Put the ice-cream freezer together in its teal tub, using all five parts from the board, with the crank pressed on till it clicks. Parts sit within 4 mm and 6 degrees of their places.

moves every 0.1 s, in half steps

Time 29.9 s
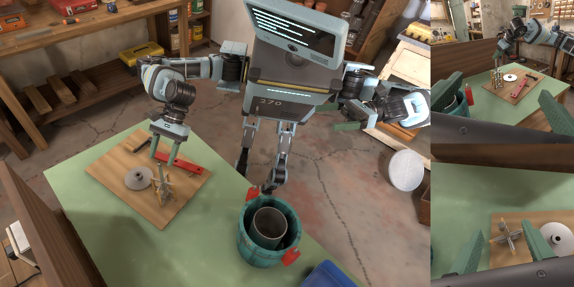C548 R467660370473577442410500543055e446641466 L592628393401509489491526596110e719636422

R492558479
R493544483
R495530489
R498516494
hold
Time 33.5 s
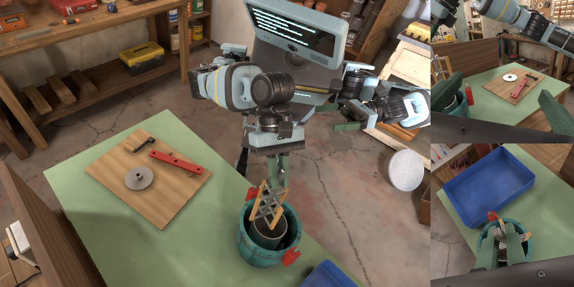C548 R546622327517577438403500475012e499617418 L592628392401509489491526596110e719636422

R555532502500488500500
R525532501
R502520501
R499506502
hold
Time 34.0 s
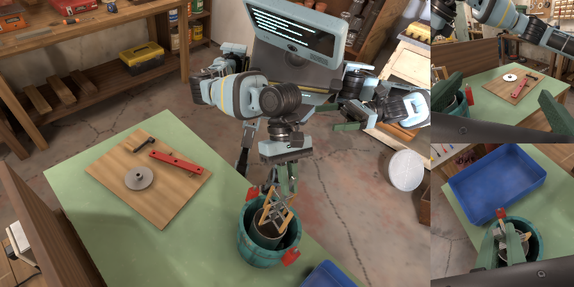C548 R552627327519577439404500471012e500620416 L592628392401509489491526596110e719636422

hold
R500512500
R498526501
R496532501
R498532501
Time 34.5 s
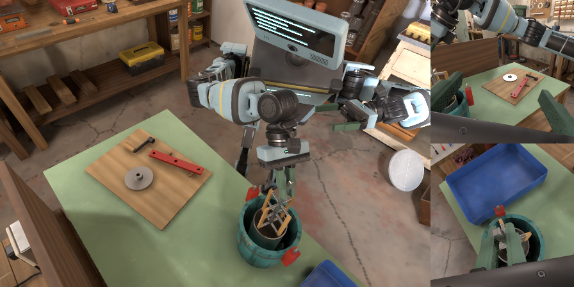C548 R551633327519577439404500471012e498623416 L592629392401509489491526596110e719636422

R500540500
R501554502
R500572500
R498582501
R501586502
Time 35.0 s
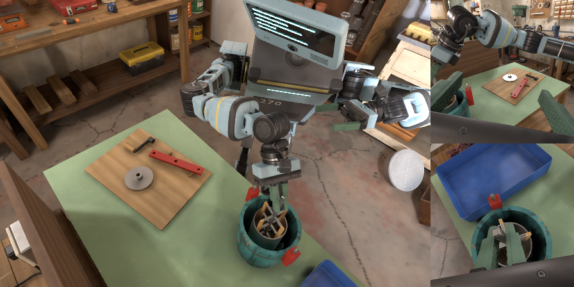C548 R551651327519576438404500471012e493632415 L592629392401509489491526596110e719636422

R501582502
R501568502e484532503
R498552501e489518503
R501538502
R501526502
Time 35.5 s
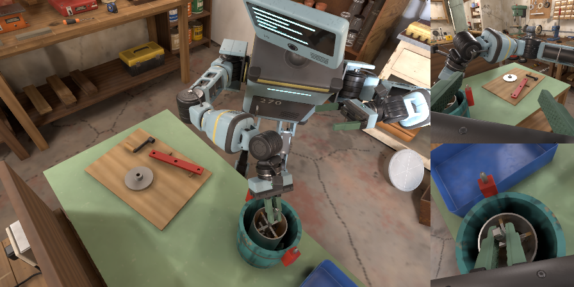C548 R552667327519577438404501471012e489640415 L592628393401509489492527596110e719635422

R501520502
R500502500
hold
hold
R500504500500500500526
hold
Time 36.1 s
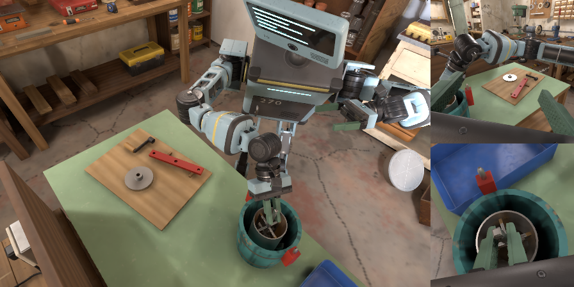C548 R551668327519577439404501471021e489641416 L592628393401509489491526596110e719635422

hold
hold
hold
hold
R499488504
R494470516
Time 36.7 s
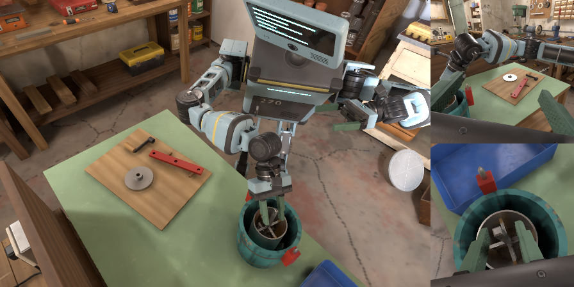C548 R551667328519576438404501471038e488641416 L592629392401509489491526596110e719635422

R487452527
R479442535500502500500
R464442540500508500500
R440448545500514500500
R422464546500518500500
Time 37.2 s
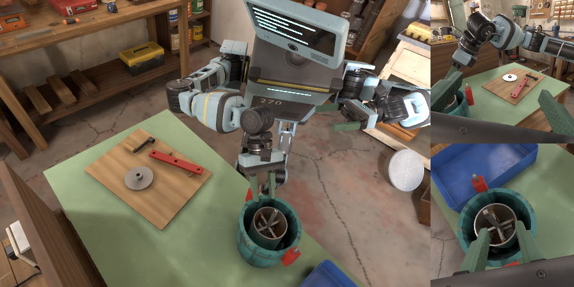C548 R541652338515576437402500478038e480634422 L592628393401509489491526596110e719635422

R410490550502522499500
R406514549502522499527
R407530546500522500500
R408536548500522500500e438518558
R410538548502522501500e444514563
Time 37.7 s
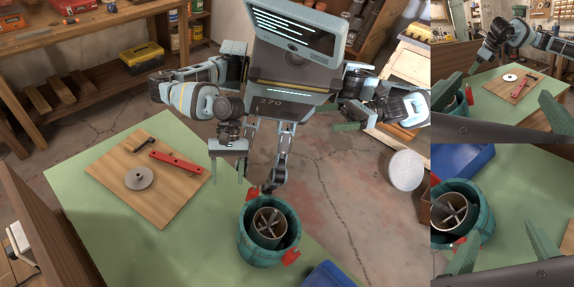C548 R516658352501576435400501499065e462637436 L592629392401509489492526596110e719636422

R410538548502522501500e447516566
R410538548500522500500
R408538548500522500500
R410536548500522500500
R410538548502522499500
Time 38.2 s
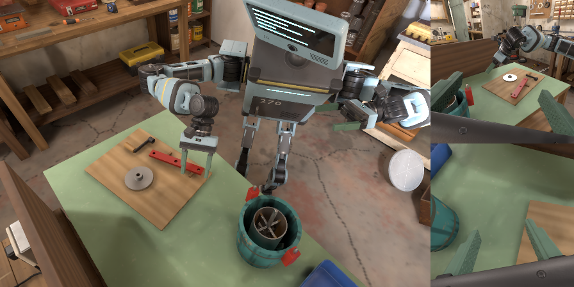C548 R491668366488576436402501520065e450643455 L592628393401509489491526596110e719636422

R410538548502522499500
R408538548501522502500
R409538550501522502500
R410536550500520500500
R408536548500522500500
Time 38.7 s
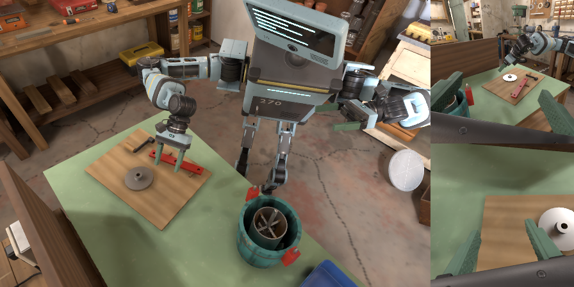C548 R466678379475576440408501539065e443648476 L592628393401509489491526596110e719636422

R409538550502522499500
R410538550500522500500
R414540547500520500500
R420546541500518500500
R439548527500514500500
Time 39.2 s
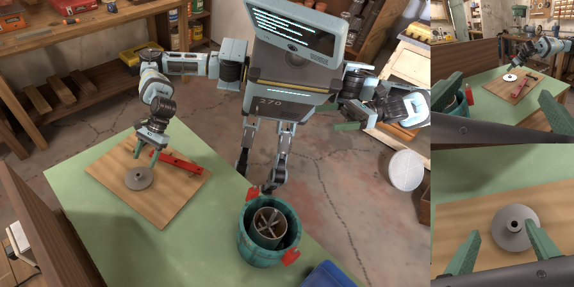C548 R443690392465577446417501556065e442649494 L592628393401509489491526596110e719636422

R467546508501508502500
R487534500
R498516499
R500502500
hold
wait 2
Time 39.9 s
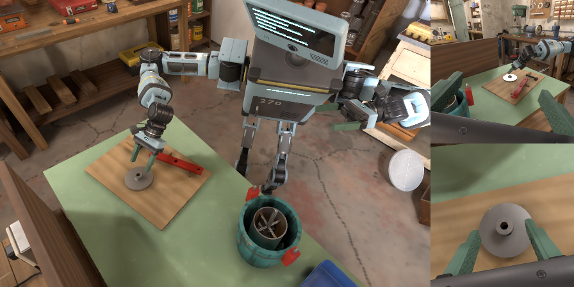C548 R440696392463576447418500558065e442650496 L592628393401509489491526596110e719636422

R493516492
R487534485
R486546481
R486548481
R492542486
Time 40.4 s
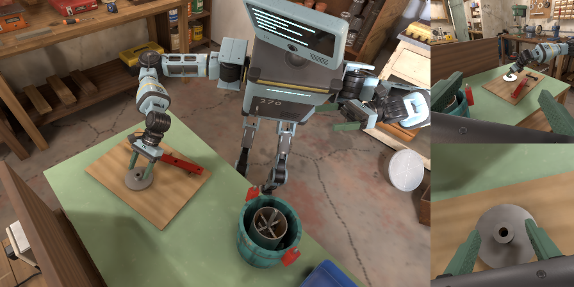C548 R437704388463577447418500558065e442652492 L592628393401509489491526596110e719636422

R493530492
R496514495
hold
hold
R500500500500500500460
R500500500500500500460
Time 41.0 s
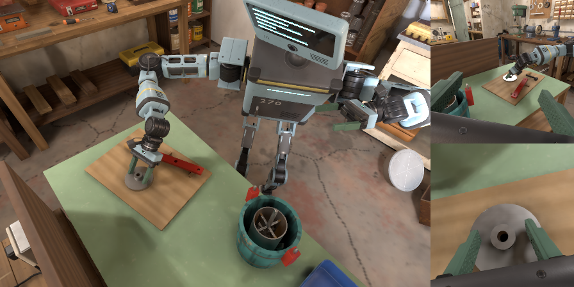C548 R437708387463576447418500558064e442653490 L592628393401509489491526596110e719636422

R500500500500500500460
R500500500500500500460
R500500500500500500465
hold
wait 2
R502478499
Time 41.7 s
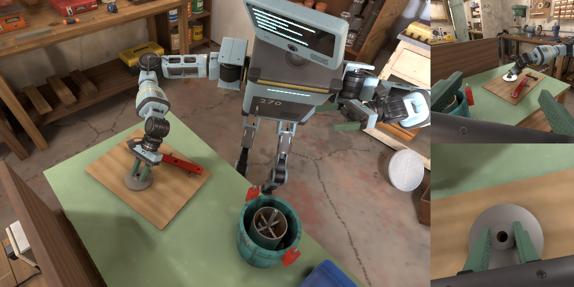C548 R437708387463576447418500558031e442653490 L592628393401509489491526596110e719636422

R509454495
R533442484500496500500
R558440470500492500500
R574444461500490500500
R582446455500490500500
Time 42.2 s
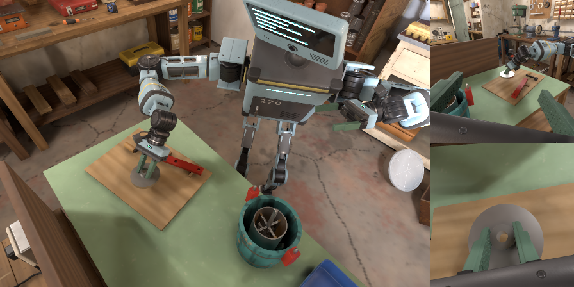C548 R448694381466577446415500553031e442652484 L592628393401509489491526596110e719636422

R587448455500490500500
R589448455500488500500e512492430
R587450455500488500500e516486428
R586448453500488500500
R587448455499488498500
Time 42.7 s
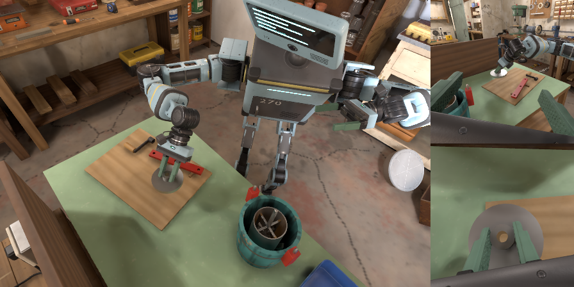C548 R471680368472577442410500544031e446650464 L592628393401509489491527596110e719635422

R587448455499488498500
R587448455498488501500
R587450455498488501500e539474428
R587448455500488500500
R587446455500488500500
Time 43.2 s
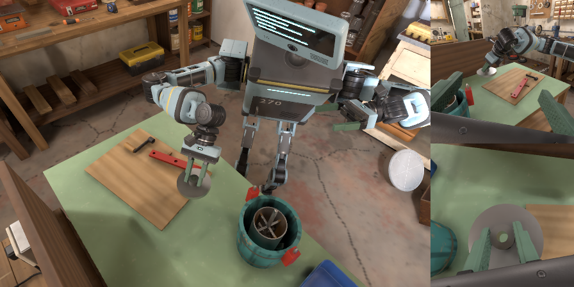C548 R495666356479577439406500534031e456645444 L592629392401509489491526596110e719636422

R587448457500488500500
R587448455498488501500
R585450456498488501500
R587448457500488500500
R587448457500488500500
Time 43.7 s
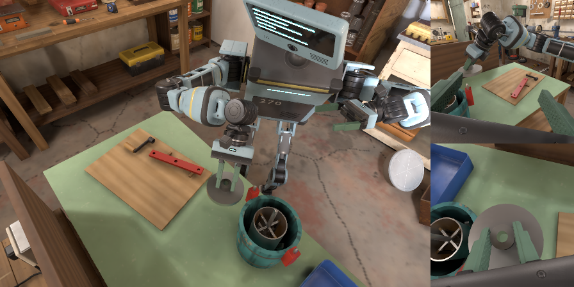C548 R518652344486577438403500523031e473637426 L592628392401509489491526596110e719636422

R587448457498488501500e576460454
R589454455498488501500e580460459
R591462454498488501500
R589480455500490500500
R584494458499490498500
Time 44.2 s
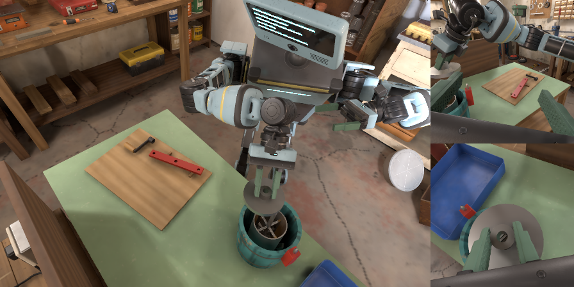C548 R543642331492577437401500512031e495628415 L592628393401509489491526596110e719635422

R556518471
R525530486498496501500
R505524496
R500508500
hold
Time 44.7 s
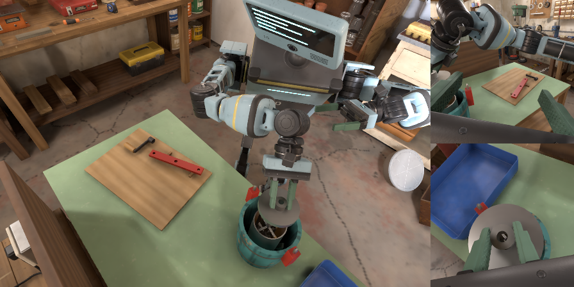C548 R551646327495576436400500509031e501630412 L592628393401509489491526596110e719636422

hold
R501514502
R499528502
R498534501
R498532501
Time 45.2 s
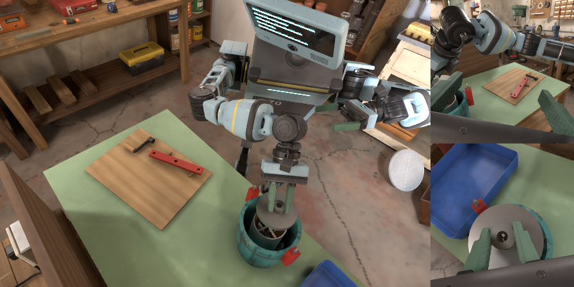C548 R551652327495576436400500509031e500633412 L592629392401509489491526596110e719636422

R500532500
R500536500
R500546500
R500554500
R500554500502500499500
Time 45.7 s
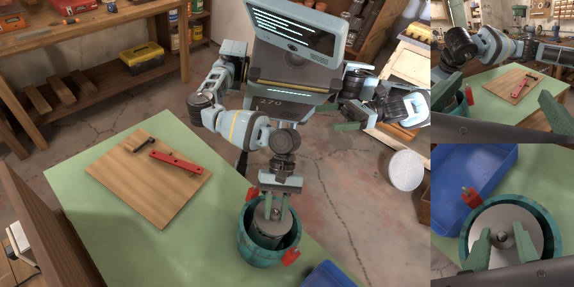C548 R551664327495577436400500509031e497639412 L592628392401509489491526596110e719636422

R500546500
R500538500
R500530500
R501518502
R501510502
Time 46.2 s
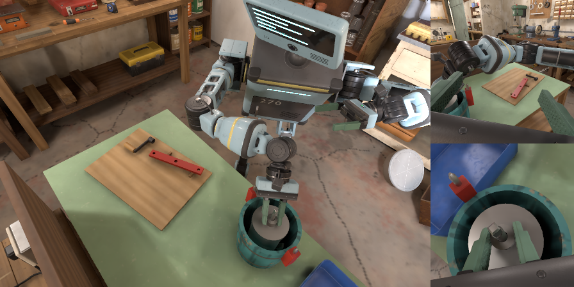C548 R550672327495576436400500509031e496644412 L592628393401509489491526596110e719636422

hold
hold
R500506500500500500523
hold
hold
R504506499502500499500
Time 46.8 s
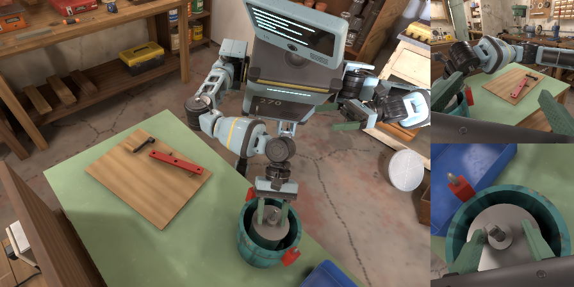C548 R550672327495576435400501509054e496644412 L592628393401509489492526596110e719636422

hold
hold
R502494506
R503474518
R497452530500498500500
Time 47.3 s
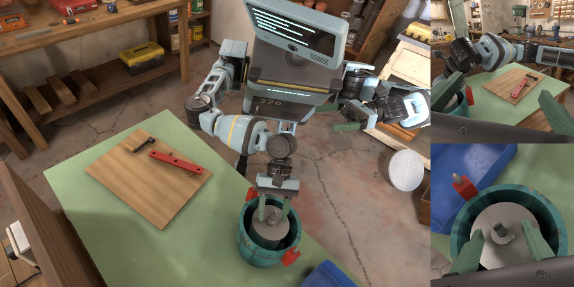C548 R551668330495577436400501509054e495643412 L592629392401509489491526596110e719636422

R487442541500494500500
R471444550501488502500
R453452560502478501500
R438464564502472499500
R428476567502468499500
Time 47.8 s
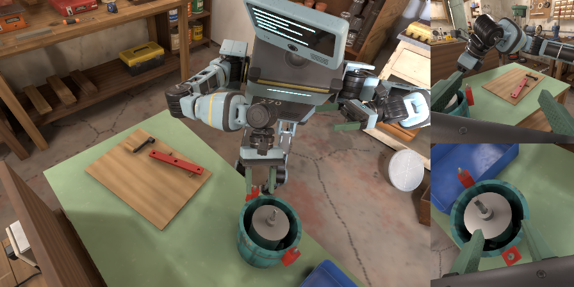C548 R539655345506577436400500491054e480639421 L592628393401509489491526596110e719636422

R423490571502466499511e403508575
R423502571502466499500
R423514569500466500500
R423528569502464501500
R426538566502464501500
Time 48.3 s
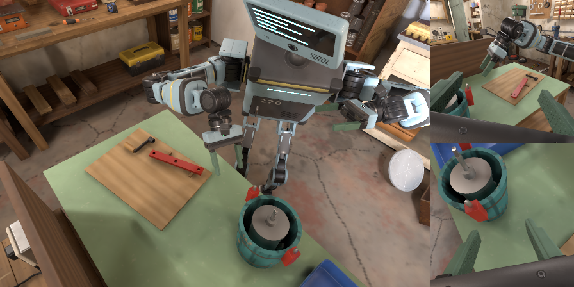C548 R518658364525577442409499459065e456645444 L592628393401509489492526596110e719635422

R428546565502466499500
R430550565502468499500
R430548565502468501500
R430548565502466501500
R428550565502466499500
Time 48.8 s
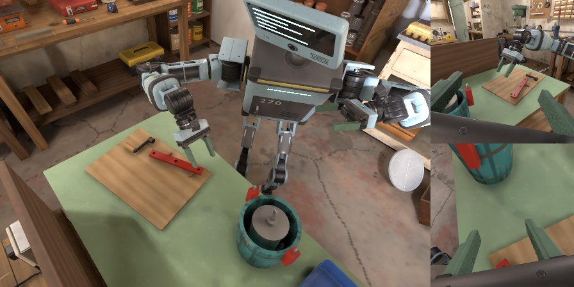C548 R499672383542578453426500433065e444651472 L592628393401509489491526596110e719635422

R428548565500466500500
R428548565501466502500
R428548565502466501500
R428550565502466501500
R431552562500468500500
